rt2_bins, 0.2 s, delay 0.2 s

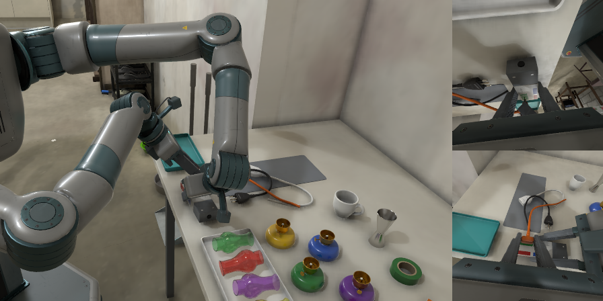R 448 365 63, 37 52 -77, 81 -58 0, 34. L 467 336 18, -55 40 -73, -58 -81 0, 50. Camera 901 -348 648, -40 76 -52, 86 50 8

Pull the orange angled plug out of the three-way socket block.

0 128 128 139 128 128 128 255 128 127 132 128 128 128 176
